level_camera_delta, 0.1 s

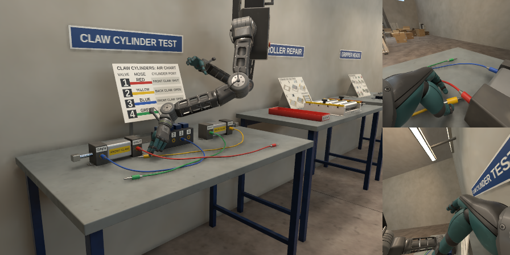R 43 18 1754, 11 41 -90, -72 -60 -36, 96, tips 15 -12 123, 21 106 124, 4 106 125, -13 107 122. L -182 384 1253, -51 84 -17, -31 0 95, 16, tips 15 -25 124, 15 -69 126, 6 -44 74, -10 -40 66. Base. Camera 413, 0 21 98, 100 -1 0

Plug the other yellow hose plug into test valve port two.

R500500501t500500500i500500500m500500500r500500500 L496512499500500500499t500500500i500500499m500500500r500500500 B500500500
